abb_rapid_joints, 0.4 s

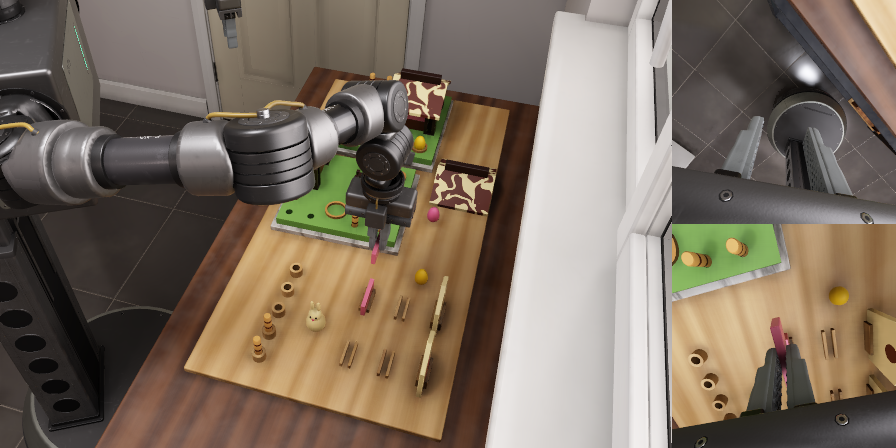R joints 107 30 -119 84 -72 17 -97, 591 -291 125, 0 0 -100, 87 -49 0, 7. L joints 128 44 -119 132 -71 19 -2, 409 290 210, 0 0 -100, 6 -100 0, 40. Torso joints 747. Camera 339 -1046 1006, 16 67 -73, 97 -22 0
T_ROB_R: MoveAbsJ [107.1,29.7,-118.6,84.4,-71.6,16.6,-96.8], vmax, fine, tool0;
T_ROB_R: g_MoveTo 6.8;
T_ROB_L: MoveAbsJ [127.9,43.6,-118.5,131.8,-71.5,19.3,-1.7], vmax, fine, tool0;
T_ROB_L: g_MoveTo 40.0;
Set_torso [747.4];

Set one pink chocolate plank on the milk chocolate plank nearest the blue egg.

T_ROB_R: MoveAbsJ [106.8,14.2,-116.8,75.7,-72.1,21.2,-89.9], vmax, fine, tool0;
T_ROB_R: g_MoveTo 4.4;
T_ROB_L: MoveAbsJ [127.9,43.6,-118.5,131.9,-71.5,19.3,-1.7], vmax, fine, tool0;
